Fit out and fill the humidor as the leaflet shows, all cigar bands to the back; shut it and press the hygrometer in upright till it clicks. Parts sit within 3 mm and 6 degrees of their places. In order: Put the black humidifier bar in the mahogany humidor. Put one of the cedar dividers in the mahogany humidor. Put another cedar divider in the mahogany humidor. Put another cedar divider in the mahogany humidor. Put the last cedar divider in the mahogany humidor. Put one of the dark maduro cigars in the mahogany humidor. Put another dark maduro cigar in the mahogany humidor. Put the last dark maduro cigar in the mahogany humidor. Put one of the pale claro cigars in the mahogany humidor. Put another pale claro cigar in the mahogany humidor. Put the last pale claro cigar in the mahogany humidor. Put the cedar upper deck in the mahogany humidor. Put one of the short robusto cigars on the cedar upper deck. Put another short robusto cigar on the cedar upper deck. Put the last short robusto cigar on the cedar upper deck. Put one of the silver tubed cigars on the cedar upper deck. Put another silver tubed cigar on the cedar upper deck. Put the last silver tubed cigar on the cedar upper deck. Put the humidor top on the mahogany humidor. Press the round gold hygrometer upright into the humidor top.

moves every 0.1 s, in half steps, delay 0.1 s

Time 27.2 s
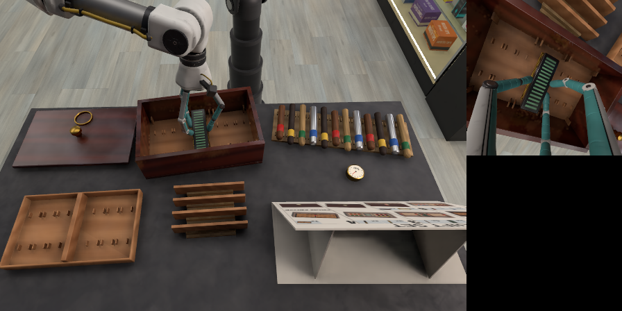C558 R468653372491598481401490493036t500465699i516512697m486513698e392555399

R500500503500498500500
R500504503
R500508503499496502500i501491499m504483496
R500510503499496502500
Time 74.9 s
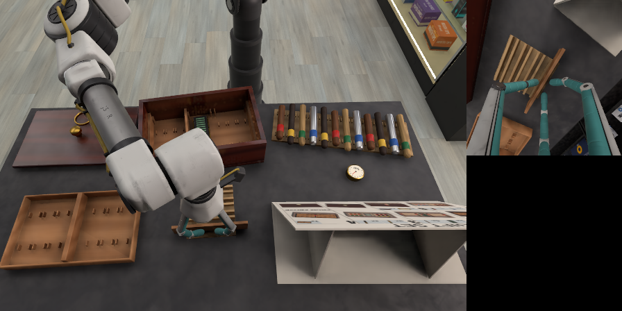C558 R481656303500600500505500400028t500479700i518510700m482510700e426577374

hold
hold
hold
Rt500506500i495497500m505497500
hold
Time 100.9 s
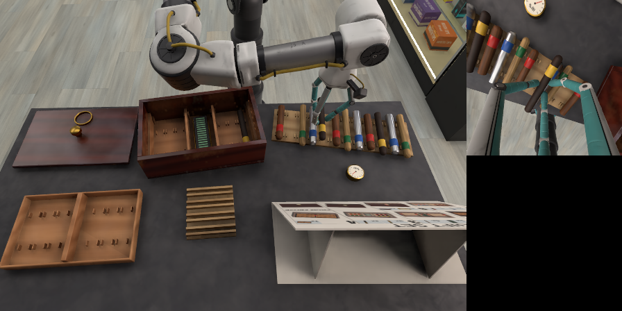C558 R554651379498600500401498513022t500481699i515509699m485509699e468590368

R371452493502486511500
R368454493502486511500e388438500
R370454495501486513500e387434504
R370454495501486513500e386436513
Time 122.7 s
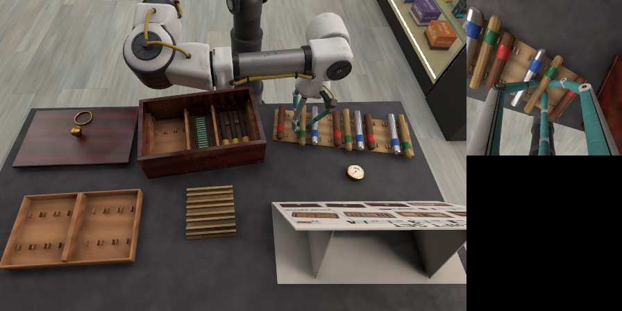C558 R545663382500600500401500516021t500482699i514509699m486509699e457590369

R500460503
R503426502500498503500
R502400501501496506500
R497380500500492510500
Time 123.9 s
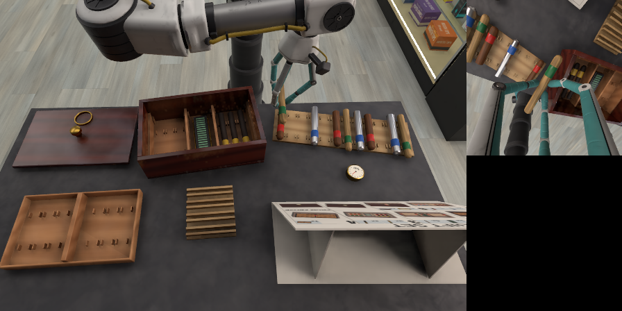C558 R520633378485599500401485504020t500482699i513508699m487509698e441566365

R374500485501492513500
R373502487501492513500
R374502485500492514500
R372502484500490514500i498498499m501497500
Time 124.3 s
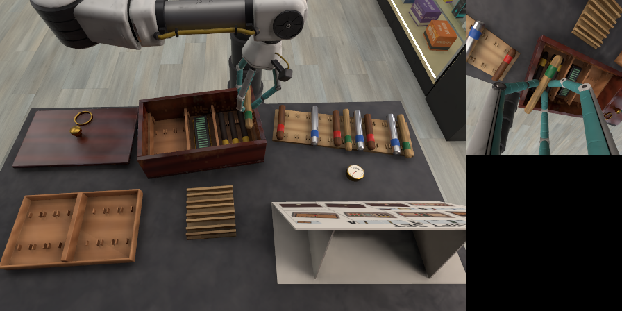C558 R498634375479598500402479499020t500482699i513508699m487509698e423563373

R372500484498490513500
R371500486498490513500
R373500487498492513500
R373502487500492514500
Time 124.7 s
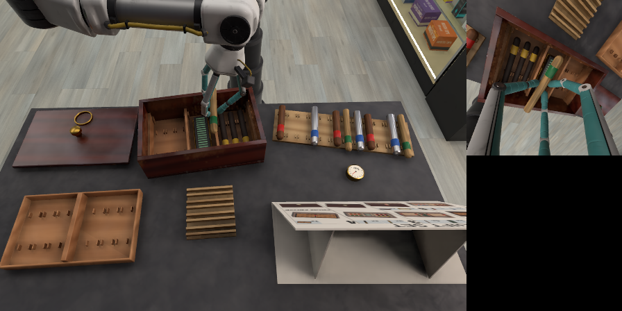C558 R478634372473596498404473495020t500482699i513509699m486509699e410560380

R374502485501492513500i500497500m501497499
R377502485499492512500
R383500487499492512500
R402500490498492510500
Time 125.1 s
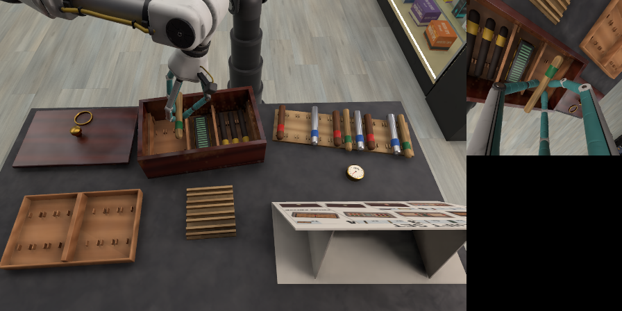C558 R456635369466594497407466490020t500482699i513509699m487508699e396555393

R429498494
R461498497499496504500
hold
hold
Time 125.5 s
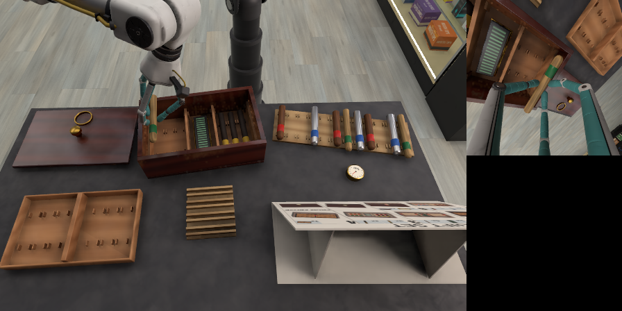C558 R442635367462592495408462487020t500482699i513509699m487508699e389551403

R502498501499500502500
hold
hold
R500508503
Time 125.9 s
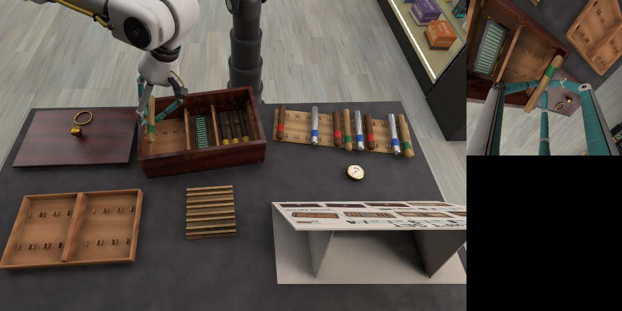C558 R441635367461592495409461487020t500482699i513509699m487508699e389551403

R500520503
R500544503
R500562503
R500576503
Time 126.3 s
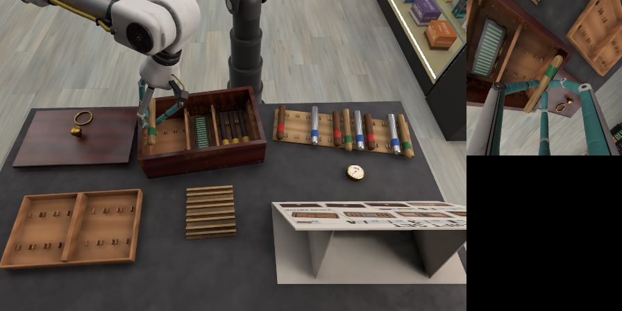C558 R441638367461592494409461487020t500482699i513509699m487508699e389551402

R502578501
R500570503
R500558503
R500546503
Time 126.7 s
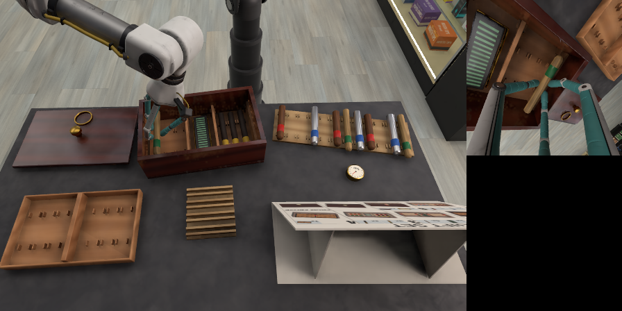C558 R441652367461592495409461487020t500482699i513509699m487508699e391554399

R500536503
R500524503
R500516503498498499500
hold
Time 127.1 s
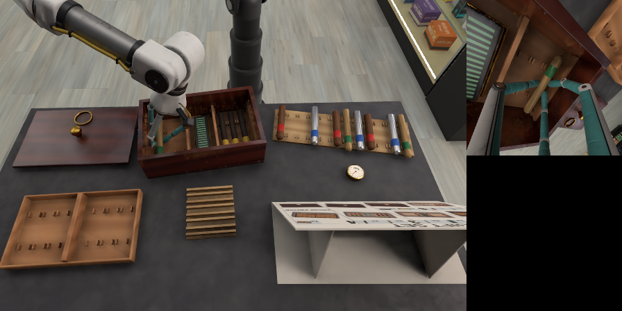C558 R441659367461592495409461487020t500482699i513509699m487508699e393556397

hold
hold
hold
R503498502t500502500i500498500m500498500
Rt500501500i500500501m500500501
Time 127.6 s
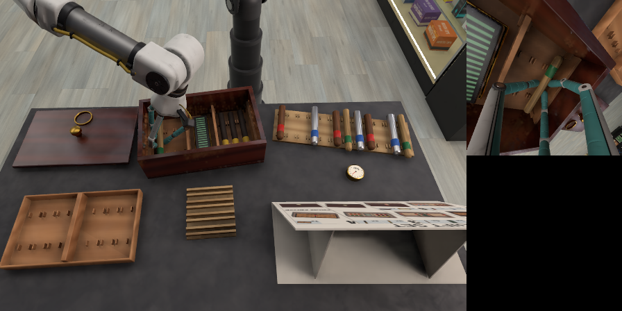C558 R441660367462592494409461486020t500482699i513509699m487508699e393556397

Rt500499500i501501500m499501500
Rt500498500i502501500m498501500
Ri503501499m497501499
Rt500498500
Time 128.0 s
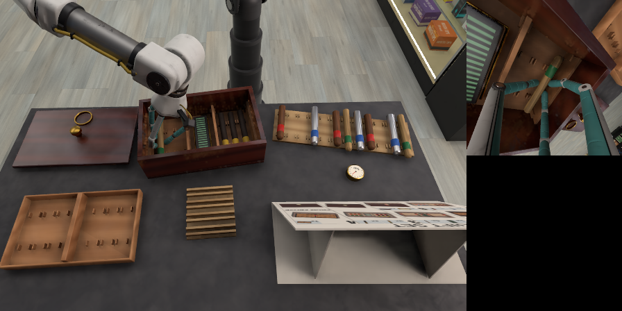C558 R442660367462592494409461486023t500480700i514509699m486509699e393556397

Rt500499500i503502500m497501500
Ri503501501
Rm498501501
hold
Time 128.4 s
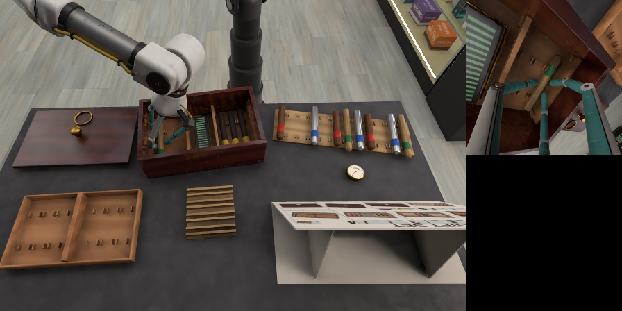C558 R442660367462592494409461486029t500478700i517511699m483510699e393556397

hold
R502480504
R500456503
R500420503500502497500
R500390503501504496500
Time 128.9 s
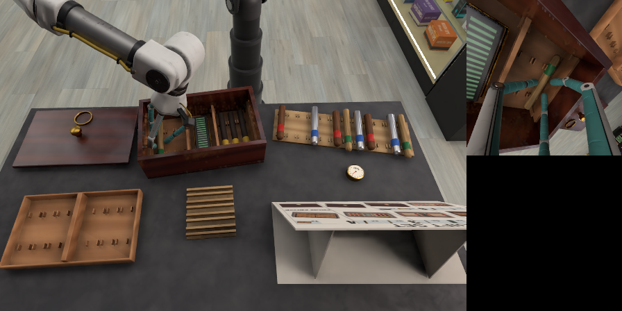C558 R442658367462592494409461486030t500478700i519511700m481511699e392556398

R508372503500508493500
R522368503501508491500m499500500
R557392506502510490500i501500500
R592424508502508490500
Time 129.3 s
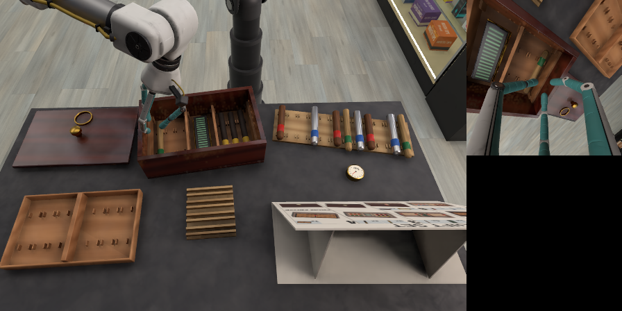C558 R444636367466594495407465490031t500478700i519511700m481511699e388550403

R621462511502508490500
R633488512501508491500e573534412
R637504513501508491500e587532410
R639508514500508490500
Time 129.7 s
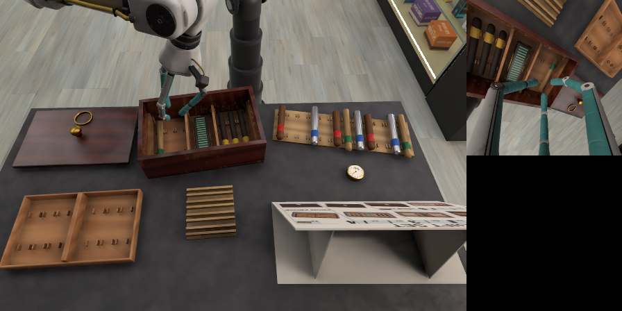C558 R460630368471596497405471493031t500478700i519511700m481511699e396555393

R639508514500508490500
R638508516500508490500
R636508514500508490500
R637510513500508490500
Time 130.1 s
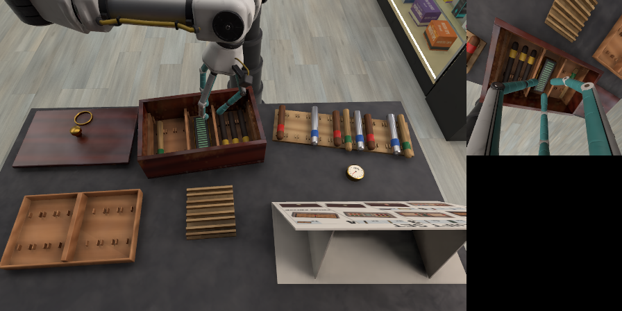C558 R484632370476597499403476498031t500478700i519511700m481511699e413560378

R637510513500506490500
R639510514500506490500
R639508514500506490500
R636508514498508489500
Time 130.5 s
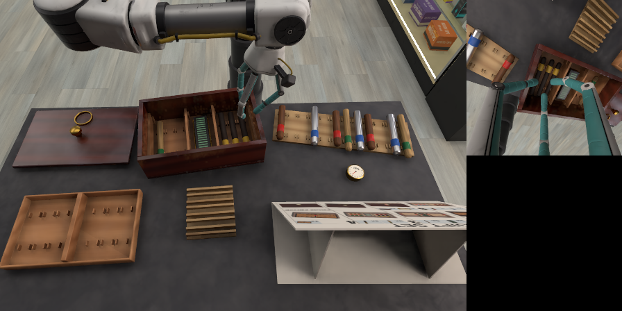C558 R507634372481598500402481502031t500478700i519511700m481511699e433566368

R636508514498508489500
R636510514498508489500e606514481
R636510514498506489500
R637510513498506489500
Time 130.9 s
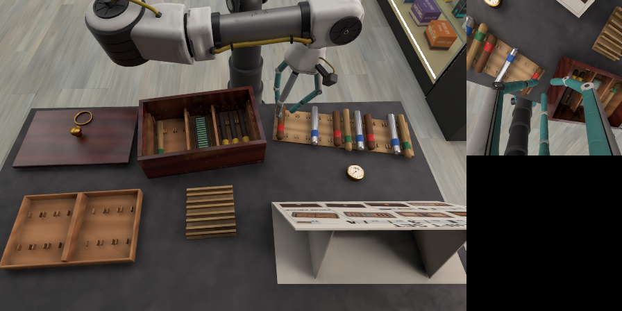C558 R530636373486599500401486506031t500478700i519511700m481511699e453570363

R637508513498508489500
R636510514498508489500i499500500m501500500
R636514514499508487500
R629524514499508487500
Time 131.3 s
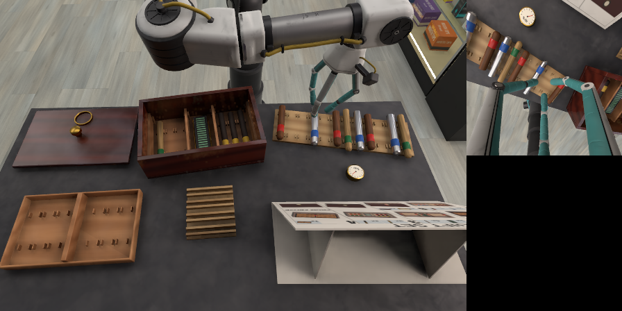C558 R554638375492600500401492511031t500478700i519511700m481511699e473572362

R608550512498508489500
R579576509497506491500
R544582506496504492500
R519570504497502493500
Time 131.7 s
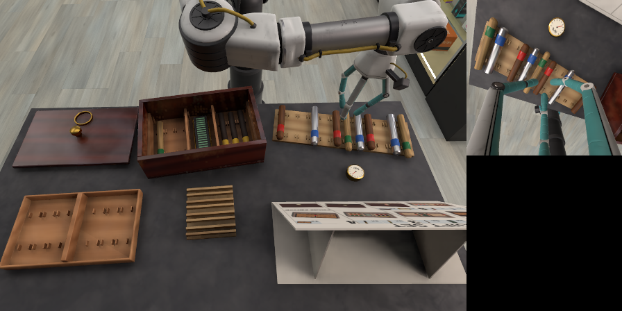C558 R573645377497600500401497515030t500478700i519511700m481511699e488576365

R505540503499502494500
hold
hold
R500498503
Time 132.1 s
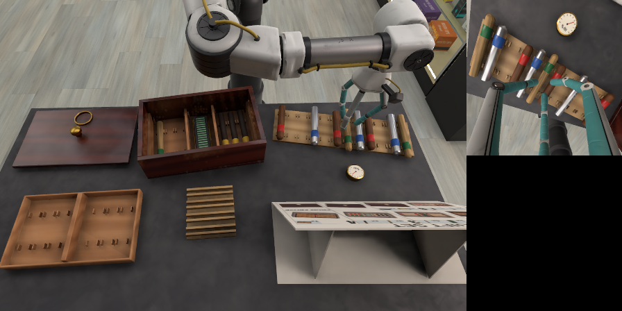C558 R576654377500600500401500516030t500478700i519511700m481511699e488580367

hold
hold
R502504501
R503510502
R503522502
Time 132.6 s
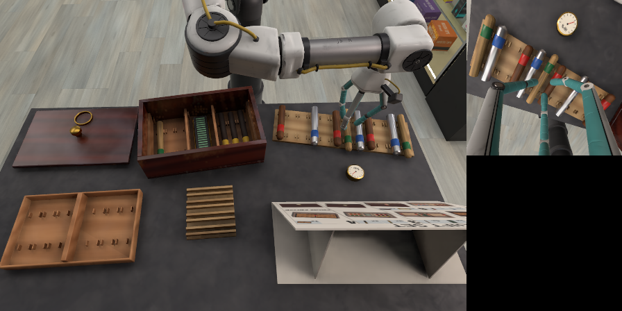C558 R576655377500600500401500516030t500478700i519511700m481511699e488581367

R505530503
R503536502
R503534502
R502526501
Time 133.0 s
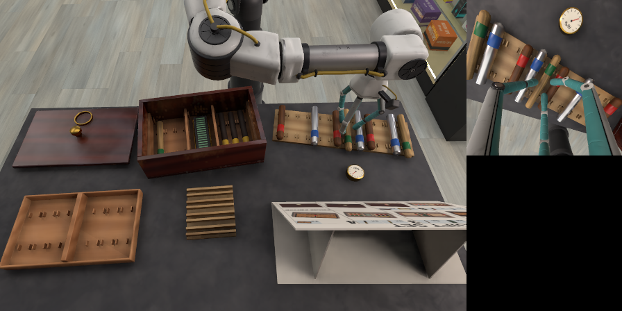C558 R577660377500600500401500516030t500478700i519511700m481511699e488583367

R502516504
hold
Ri501501500
R500500503t500496501m499501501
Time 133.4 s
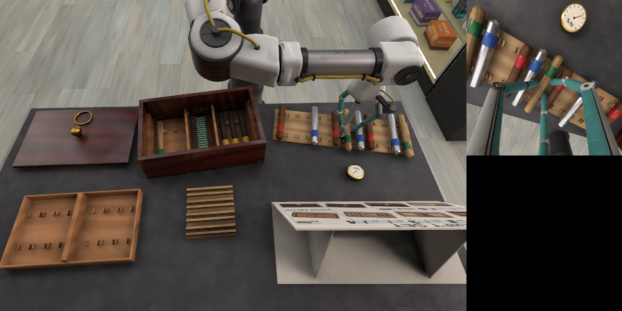C558 R577663377500600500401500516027t500481699i518510700m482510699e488584368

Rt500498501i496499500m504498501
Rt500502500i494497499m505498499
hold
Rt500504499m504497498
Rt500504499i498497499m501497499
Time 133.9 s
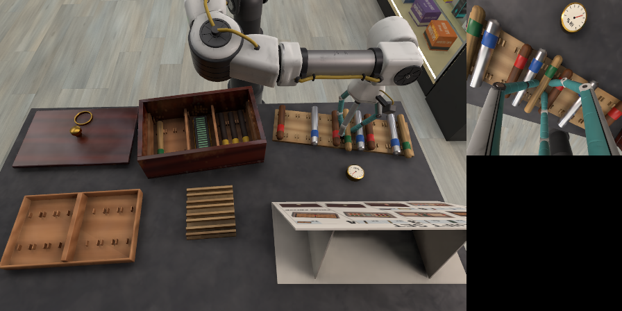C558 R577663377500600500401500516022t500481699i515509699m485509699e488584368

hold
hold
R500480503
R500458503
R500420503500498497500
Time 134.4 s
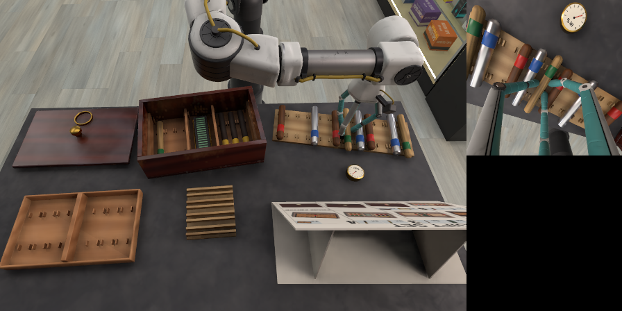C558 R577662377500600500401500516022t500482699i514509699m486509699e488584368

R498392503499496494500
R486374502499492492500i497497499m503498499
R468374500498492489500
R433398498499490487500
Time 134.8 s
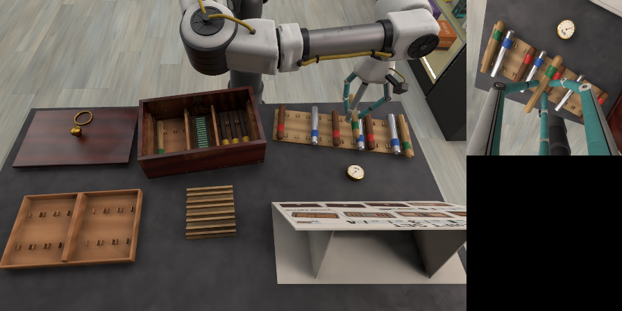C558 R576645377504600499401504514022t500482699i514509699m486509699e486577365

R400428496499490487500
R373462494501490488500
R364484493501490488500m501497499
R361498493501492488500
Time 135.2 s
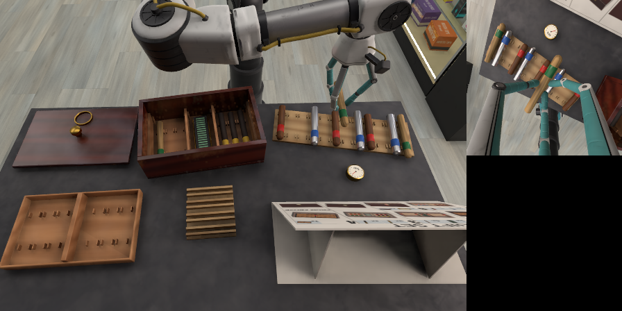C558 R557633375513599499401513507021t500482699i514509699m487509698e461572363

R360502495500492490500
R360502495500492490500
R360502495500492490500
R361502493501492491500
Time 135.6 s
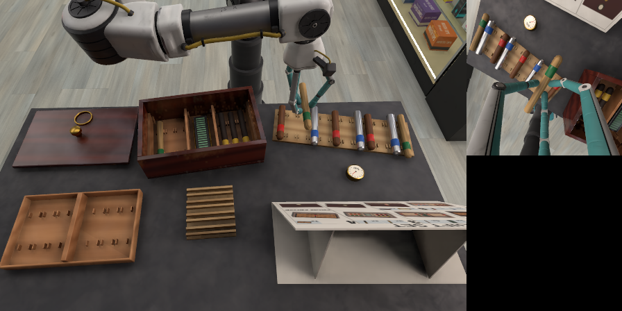C558 R534634374520598499402520502021t500482699i513509699m486509698e432570369

R361504493500492490500
R361502493500490490500
R361504493500490490500
R361502493502492490500
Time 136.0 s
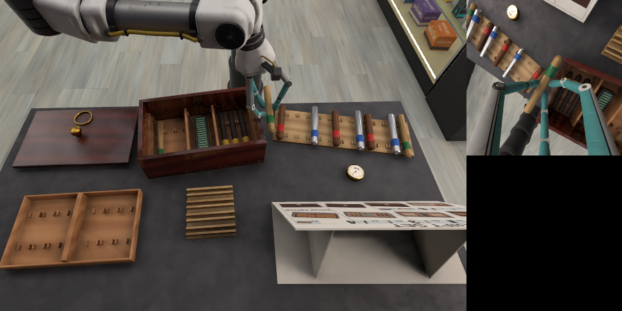C558 R514635372525597500403525498021t500482699i513509699m486509698e411565380

R361502493502492490500
R361502493502492490500i499497499m500497500
R361502493501492488500
R362502492501492488500i498498499m502498500e430416629
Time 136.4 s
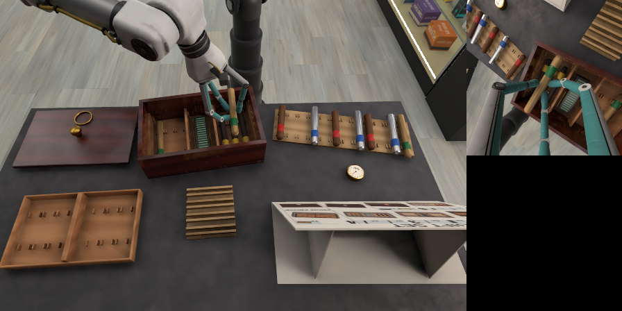C558 R490635371531595502405531493021t500481699i513509699m486509698e390552401

R360502491501492488500
R362502492501492488500
R366502492500492490500
R391502495500494493500
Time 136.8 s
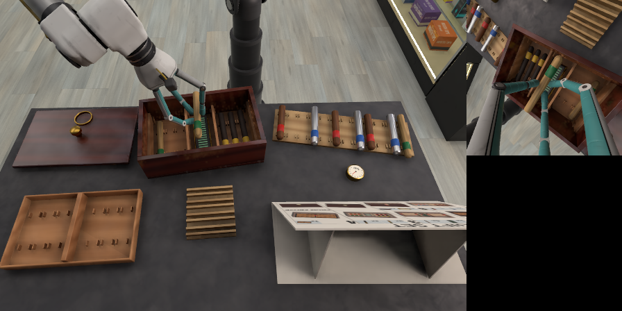C558 R467636369537593505408537490021t500482699i513509699m487509699e380538421

R420500496499494494500
R457500499
hold
R496498502
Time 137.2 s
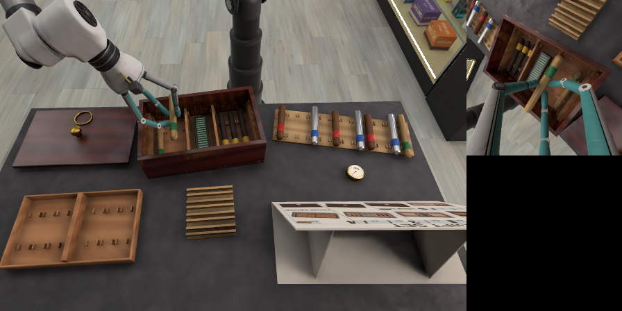C558 R454636369540591505410541487021t500482699i513509699m487509699e377534431

hold
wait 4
R504498501
Ri499496500m501497499
hold
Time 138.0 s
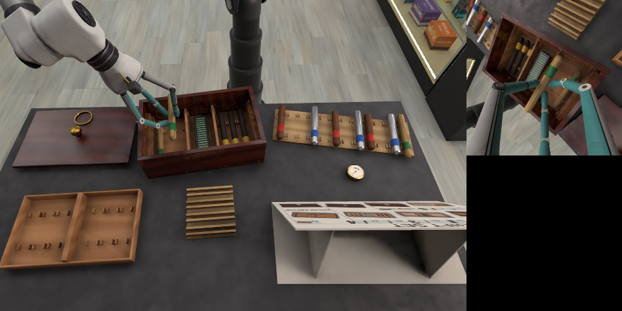C558 R454636369540591505409540487021t500482699i513509699m487509699e377534431

Ri498497499m502498499
hold
hold
R502508501
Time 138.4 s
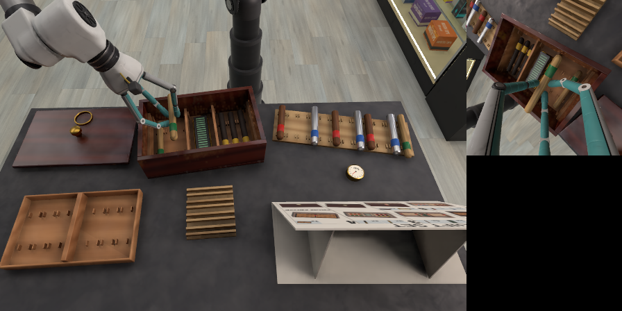C558 R454636368540591505409540487020t500482699i513509699m487509699e377534431

R500522503
R500544503
R500564503
R502576504501502498500
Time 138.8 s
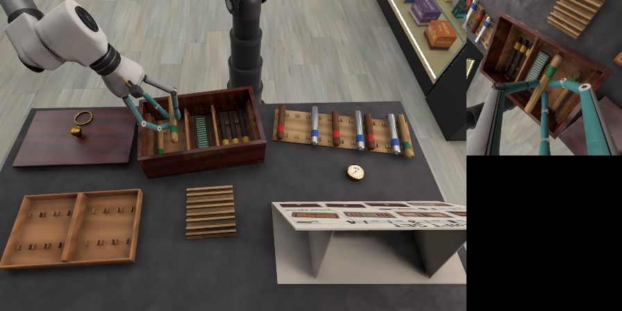C558 R454641368540591505410540487020t500482699i513509699m487509699e378535429

R502580504
R500570503i498498499m501497499
R500558503
R500544503
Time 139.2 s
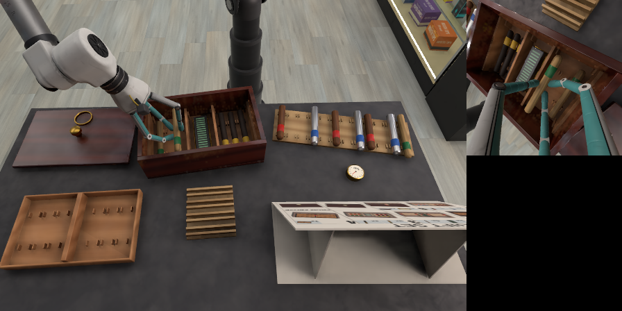C558 R454653369541591506410541488020t500482699i513509699m487509699e379538425

R502534504
R503524502499500502500
R503516502
R502508501
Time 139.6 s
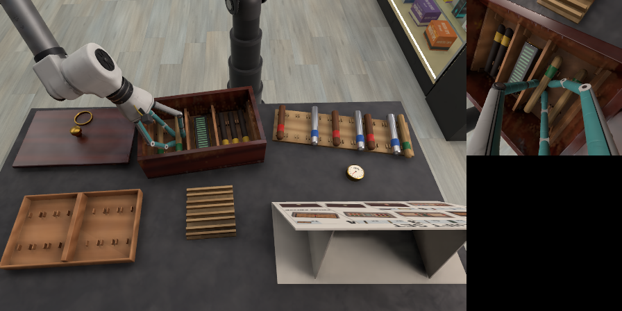C558 R454660369541591506410541488020t500482699i513509699m487509698e379540421

hold
hold
hold
Rt500503500m501498500
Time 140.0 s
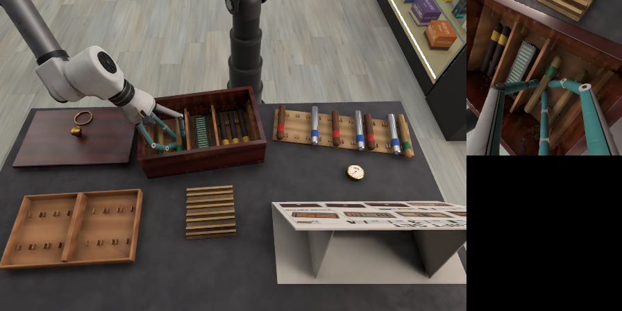C558 R454661369540591506410541487020t500482699i513509698m487509698e380541421

Rt500501500i500499500m500499500
Rt500499500i501500500m499500500
Ri501501500m499501500
Rt500498500i502501500m498501500
